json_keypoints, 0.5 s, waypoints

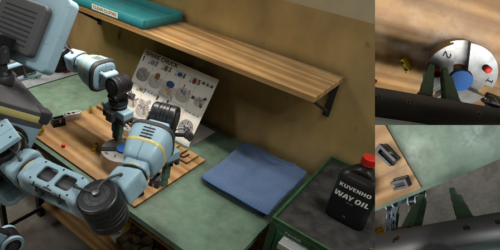R 420 -433 161, 0 0 -100, 2 -100 0, 45. L 482 -88 95, 0 0 -100, 21 -98 0, 13. Base. Camera -164 -1168 893, 58 64 -50, 78 -62 11
{"right": {"points": [420.7, -433.1, 280.7, 419.7, -400.6, 160.7, 420.9, -465.5, 160.7]}, "left": {"points": [481.8, -87.8, 214.8, 485.1, -103.7, 94.7, 478.3, -71.4, 94.8]}, "base": [0.0, 0.0, 0.000]}

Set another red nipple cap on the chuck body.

{"right": {"points": [421.1, -432.9, 280.9, 420.0, -400.5, 160.9, 421.2, -465.3, 160.9]}, "left": {"points": [480.6, -86.8, 208.4, 483.1, -96.7, 88.4, 479.0, -77.1, 88.4]}, "base": [0.0, -0.1, 0.000]}
